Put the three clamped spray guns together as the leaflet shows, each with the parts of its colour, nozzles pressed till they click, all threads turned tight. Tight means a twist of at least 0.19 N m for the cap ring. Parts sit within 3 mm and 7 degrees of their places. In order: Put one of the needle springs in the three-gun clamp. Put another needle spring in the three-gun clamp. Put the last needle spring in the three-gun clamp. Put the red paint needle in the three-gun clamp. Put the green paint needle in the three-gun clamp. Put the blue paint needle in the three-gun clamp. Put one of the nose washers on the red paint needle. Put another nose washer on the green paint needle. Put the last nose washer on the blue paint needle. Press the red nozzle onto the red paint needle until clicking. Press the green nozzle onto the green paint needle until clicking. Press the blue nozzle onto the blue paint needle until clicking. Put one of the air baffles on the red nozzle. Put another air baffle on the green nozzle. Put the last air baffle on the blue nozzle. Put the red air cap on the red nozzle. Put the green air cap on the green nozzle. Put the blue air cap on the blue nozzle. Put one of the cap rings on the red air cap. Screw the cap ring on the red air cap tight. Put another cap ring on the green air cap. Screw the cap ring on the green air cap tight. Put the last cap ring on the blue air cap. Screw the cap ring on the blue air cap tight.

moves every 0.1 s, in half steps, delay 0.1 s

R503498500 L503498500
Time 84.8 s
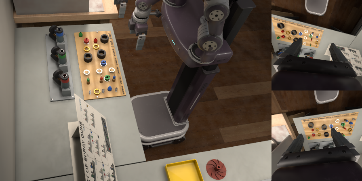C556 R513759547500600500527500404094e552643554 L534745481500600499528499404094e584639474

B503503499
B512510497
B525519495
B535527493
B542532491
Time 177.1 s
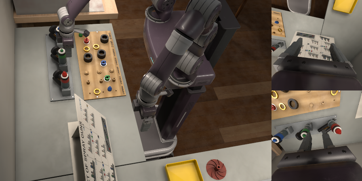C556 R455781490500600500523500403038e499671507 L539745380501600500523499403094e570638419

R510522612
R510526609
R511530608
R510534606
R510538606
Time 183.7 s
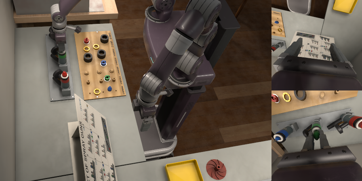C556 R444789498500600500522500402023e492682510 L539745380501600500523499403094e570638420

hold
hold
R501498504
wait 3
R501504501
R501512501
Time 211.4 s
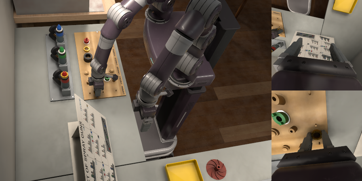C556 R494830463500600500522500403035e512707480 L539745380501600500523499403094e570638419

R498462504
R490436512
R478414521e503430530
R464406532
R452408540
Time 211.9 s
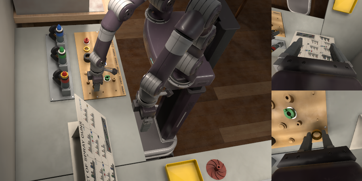C556 R490815465500600499522499403036e512692486 L539745380501600500523500403094e570638419

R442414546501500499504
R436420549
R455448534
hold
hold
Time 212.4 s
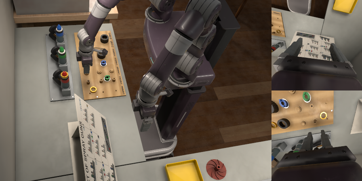C556 R477797475500600499522499403030e510681495 L539745381501600500523499403094e570638419

R503498500500500500500
R506492497
R513492493501500501520
R523510486
R532532478
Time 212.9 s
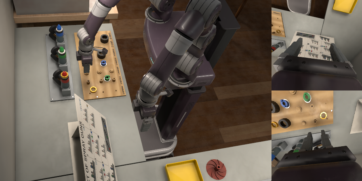C556 R479797473500600500522500403050e511681494 L539745380501600500523499403094e570638419

R536556471
R539574469
R533580474
R526578484
R514562492
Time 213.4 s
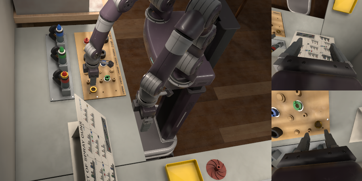C556 R487814466500600501522501403050e511696485 L539745380501600500523499403094e570638419

R507544499
R503526500
R501512501
R501504501
hold
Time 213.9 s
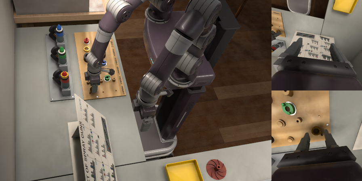C556 R489823465500600500522500403050e510702484 L539745380501600500523499403094e570638419

hold
hold
R501508504
R501518507
R500522506
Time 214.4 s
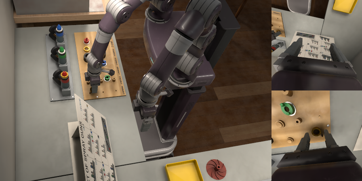C556 R489825466500600500522500403050e510704484 L539745380501600500523499403094e570638419

R500524503
R500520503
R501514501
R501508501
hold
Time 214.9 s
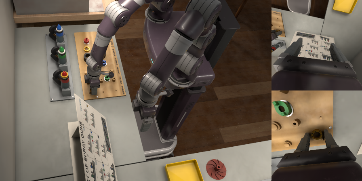C556 R489830466500600500522500403050e509708483 L539745380501600500523499403094e570638419

hold
R501498501499502501480
hold
R503498503500500500500
hold
R500498503
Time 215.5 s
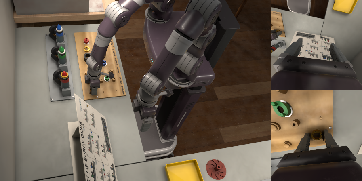C556 R489831466500600500522500402050e509708483 L539745380501600500523499403094e570638419

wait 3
R501498501500500500495
hold
hold
R501482501
R500462503
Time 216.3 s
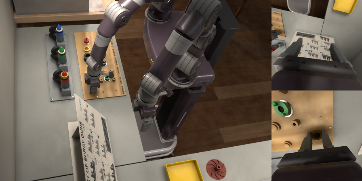C556 R488829466500600500522500402035e509707483 L539745380501600500523499403094e570638419

R495436510
R488414514
R477402522
R467400529
R455406537
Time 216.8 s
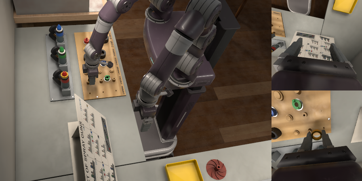C556 R483807470499600500522500402035e510688490 L540745380501600500523499403094e570638419

R448410544
R439418549
R435424553
R428434557
R425442560
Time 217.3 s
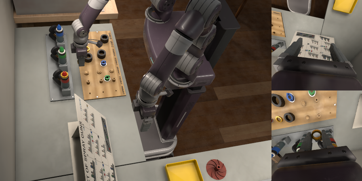C556 R467787482500600500522500402035e508676502 L539745380501600500523499403094e570638419

R418452564
R418468564
R422490560
R435512551
R459530533
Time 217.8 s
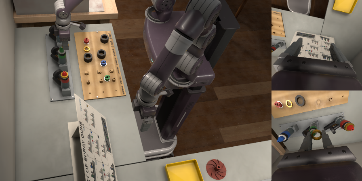C556 R446781497501600500522500402035e498680511 L539745381501600500523499403094e570638419

R484540515
R497532506
R501516501
R501506501
hold
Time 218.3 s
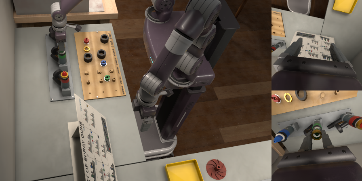C556 R444788499500600500522500402035e496685511 L539745380501600500523499403094e570638419

hold
hold
R503500500
R501506499
R501510499
R501510499
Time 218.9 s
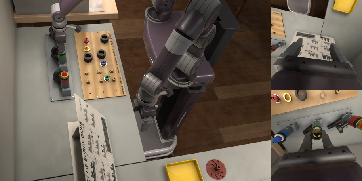C556 R444790499500600500522500402035e495686511 L539745380501600500523499403094e570638419

R501510501
R501508501
R501508501
R501510501
R501510501
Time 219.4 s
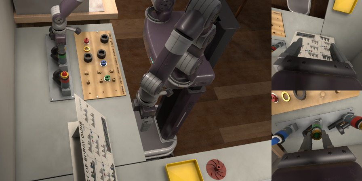C556 R444793499500600500522500402035e494688511 L539745380501600500523499403094e570638419

R501506501
R501502501
R503502500
R503500500500500500515
hold
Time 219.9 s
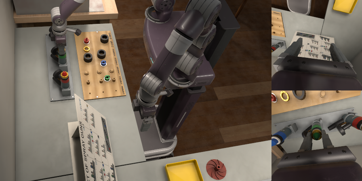C556 R444794499500600500522500402050e494689511 L539745381501600500523499403094e570638419

R501498501
hold
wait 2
R503484503
R504466504
R508446509
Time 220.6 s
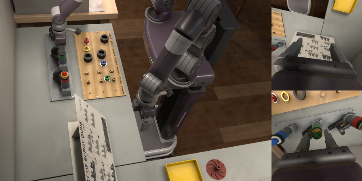C556 R444791499500600500522500402050e495687511 L539745380501600500523499403094e570638419

R516436517
R530450538
R544476555
R552508567
R555534572
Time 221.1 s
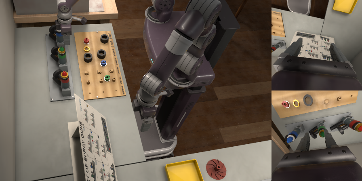C556 R452782510499600500522500402050e501675518 L540745380501600500523499403094e570638419

R555552572
R552562567
R549570561
R546572558
R542578554
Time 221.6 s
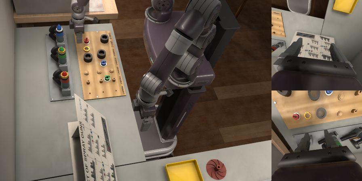C556 R466799527500600500522500402050e500681527 L539745381501600500523499403094e570638419

R537582548
R530584538
R522580529
R514564517
R507546507
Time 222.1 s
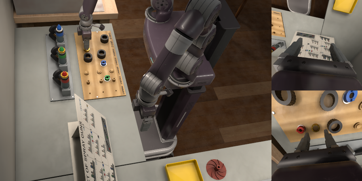C556 R473821536501600500522500402050e496697534 L539745381501600500523499403094e570638419

R504528502
R501514501
hold
hold
hold
hold
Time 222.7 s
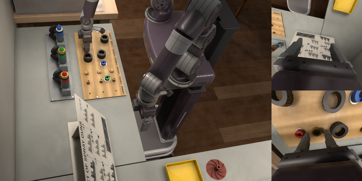C556 R473825536500600500522500402050e495701534 L539745381501600500523499403094e570638419

hold
R501498499
hold
R501500499
hold
R501498499
hold
R503504503
R504512504
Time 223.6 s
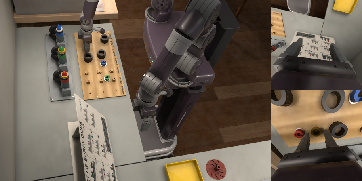C556 R473825536500600500522500402050e495702534 L539745381501600500523499403094e570638419

R503518503
R501520501
R503516500
R503510500
hold
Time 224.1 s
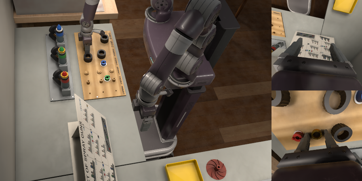C556 R473830536500600500522500402050e494706534 L539745381501600499523499403094e570638419

R501500501
R501500501500500500480
hold
hold
hold
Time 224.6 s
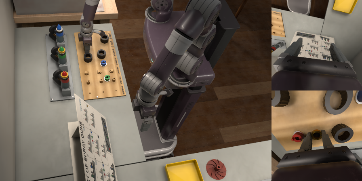C556 R473830536500600500522500402035e494706534 L539745381501600500523499403094e570638419

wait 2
R501480499
R500460500e514466498
R497434500
R494414500
R487398501
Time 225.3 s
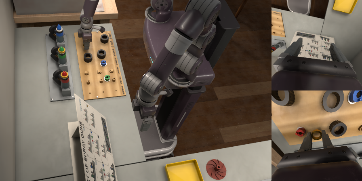C556 R472818536500600500522500402035e498695534 L539745381501600499523499403094e570638419

R479392501
R467394501
R456398500
R442406503
R429414504500498500500
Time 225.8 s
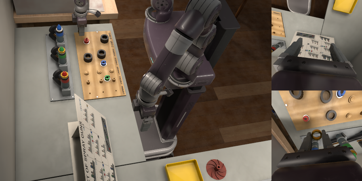C556 R462791537500600500522500402035e503677533 L539745381501600500523499403094e570638419

R416432502
R407450503
R407482503
R415508503
R448530503
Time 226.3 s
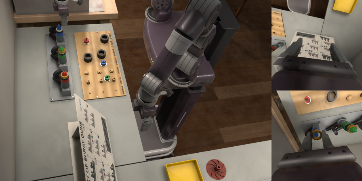C556 R438782537501600500523500403035e494684533 L539745381501600500523499403094e570638419

R480538502
R496530501
R501516501
hold
hold
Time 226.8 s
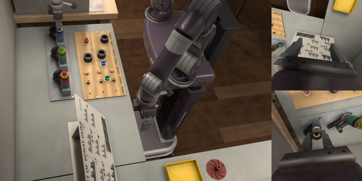C556 R435788538500600500523500403035e491690533 L540744381501600499523499403094e570638419

hold
R503502500
R503506500
R503508500
R503508500
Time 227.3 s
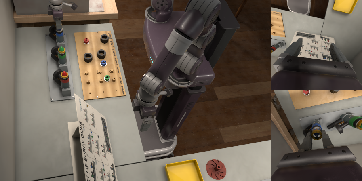C556 R435790537500600500523500403035e491691533 L539745381501600499523499403094e570638419

R503510500
R503510500
R501508501
R501508501
R501508499
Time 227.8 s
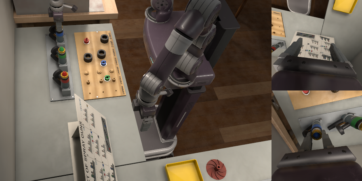C556 R435793538500600500523500403035e490693533 L539745381501600499523499403094e570638419

R501508499
hold
R503502500
R503500500500500500515
hold
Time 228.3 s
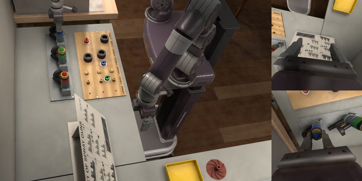C556 R435794537500600500523500403043e490694533 L539745381501600499523499403094e570638419

hold
hold
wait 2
R501484501500502500500
R504466502500504500500
R514450503500504500500
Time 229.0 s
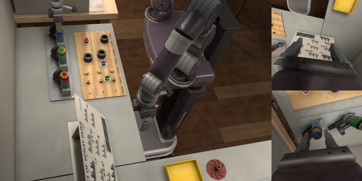C556 R435791538500600500521500402050e490691533 L539745381501600499523499403094e570638419

R528446509500506500495
R548464518500506500500
R569490526500506500500
R580520529500506500500
R581542531499506499500
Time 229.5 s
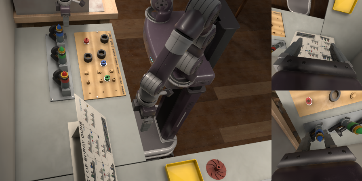C556 R449786543499600500516501401045e498679536 L540745381501600500523499403094e570638419

R577556529499506499500
R571566526501506499500
R564574524501506499500
R556578521500506500500
R546582517500506500500
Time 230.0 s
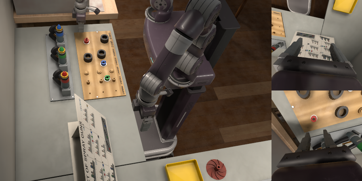C556 R467804549500600500510500401045e500686542 L539745381501600500523499403094e570638419

R534576512501506501500
R520562509501506501500
R508544503500506500500
R503526500500504500500
R503512500
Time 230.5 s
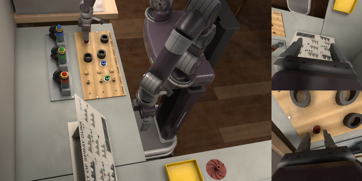C556 R471820551501600500505500400045e497698544 L539745381501600499523499403094e570638419

hold
R503500500
hold
hold
R500510500
R499522501
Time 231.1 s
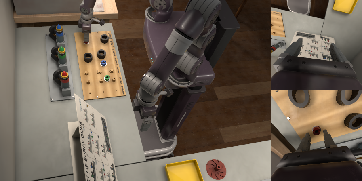C556 R471821551500600500505500400045e497699544 L539745381501600499523499403094e570638419

R500528503
R501530501
R503526500
R503518500
R501510501
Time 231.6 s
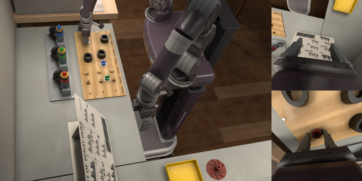C556 R471828551500600500505500400045e496706545 L539744381501600499523499403094e570638419

hold
hold
R501498499500500500479
hold
hold
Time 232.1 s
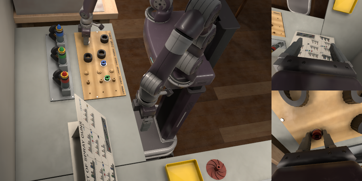C556 R471829551500600500505500400028e496707545 L539745381501600499523499403094e570638419

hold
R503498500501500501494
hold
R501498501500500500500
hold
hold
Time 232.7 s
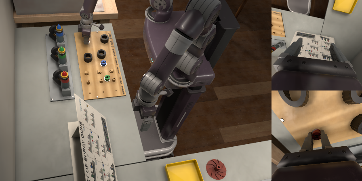C556 R471829551500600500505500400029e496707545 L539745381501600499523499403094e570638419

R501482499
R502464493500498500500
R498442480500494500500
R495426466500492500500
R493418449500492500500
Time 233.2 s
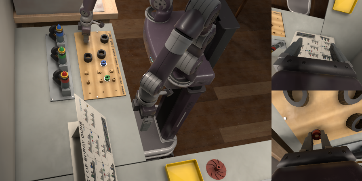C556 R470820549500600501508501400029e497696541 L539744381501600499523499403094e570638419

R490420435499492499500
R487426425499492499500
R485430418499492499500
R484436413499490499500
R484440410499490499500
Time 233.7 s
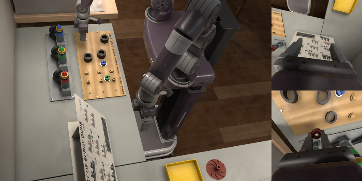C556 R467801530500600501515501401029e501681527 L539745381501600499523499403094e570638419

R483442409497492500500
R484446408497492500500
R484452405499492499500
R483454403499492499500
R481458402499490499500
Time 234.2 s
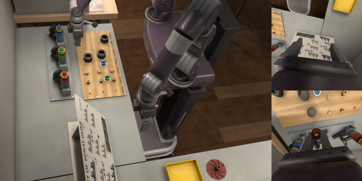C556 R462787506500600501523501403029e504674513 L539745381501600499523499403094e570638419

R480462400497490500500
R480468400497492500500
R482472399499492501500
R480480398499492501500
R480490398497492500500
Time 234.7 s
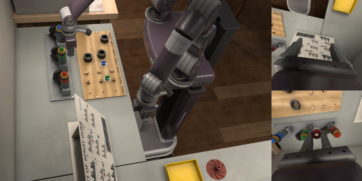C556 R456778479500600501531501405029e504676499 L539745380501600499523499403094e570638419

R484508410499492499500
R488526426499492501500
R493538455499490501500
R496540482499492501500
R497530497499494501500
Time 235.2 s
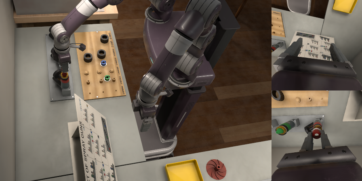C556 R453784460500600501538501408029e501688490 L539745380501600500523499403094e570638419

R501516501
hold
R503500503
hold
hold
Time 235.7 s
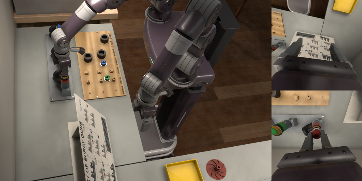C556 R453787460500600501540501408029e501689489 L539745380501600500523499403094e570638419

hold
hold
R501498504
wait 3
R500500503
R500502503
R500504503
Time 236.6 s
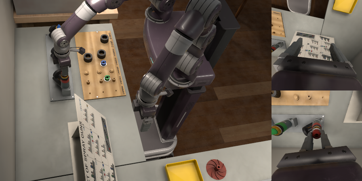C556 R452787460500600501540501408029e501690490 L539745380501600500523499403094e570638419

R501506501
R503504503
R503502503
R503500503497500500516
hold
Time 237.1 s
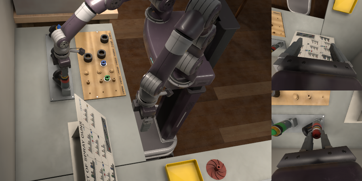C556 R452789460500600500540500408034e501691490 L539745380501600500523499403094e570638419

R501498501500500500500
hold
hold
hold
R504484504500504500500
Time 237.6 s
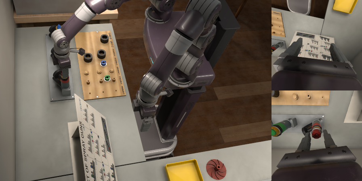C556 R452789460500600500540500408045e500691490 L539745380501600500523499403094e570638419

R508470506500508500500
R526466516500512500500
R549470525500516500500
R571486535500518500500
R584506542500516500500
